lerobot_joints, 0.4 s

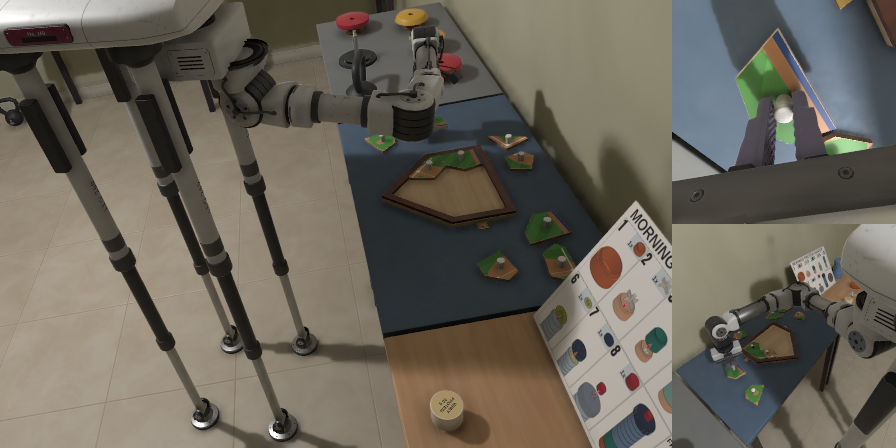R joints 11 84 -91 106 84 -90 104, 602 331 71, 0 0 -100, -15 -99 0, 15. Torso joints 653. Base. Camera 717 -1081 929, -22 73 -65, 97 18 -14
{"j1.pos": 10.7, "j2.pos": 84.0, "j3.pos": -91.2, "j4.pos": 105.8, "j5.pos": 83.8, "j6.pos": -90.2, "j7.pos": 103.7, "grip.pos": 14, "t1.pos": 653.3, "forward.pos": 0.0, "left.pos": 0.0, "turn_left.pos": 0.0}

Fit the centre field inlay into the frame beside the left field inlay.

{"j1.pos": 22.5, "j2.pos": 86.9, "j3.pos": -91.2, "j4.pos": 106.8, "j5.pos": 86.8, "j6.pos": -89.9, "j7.pos": 56.0, "grip.pos": 0, "t1.pos": 652.8, "forward.pos": -0.3, "left.pos": 0.0, "turn_left.pos": 0.0}
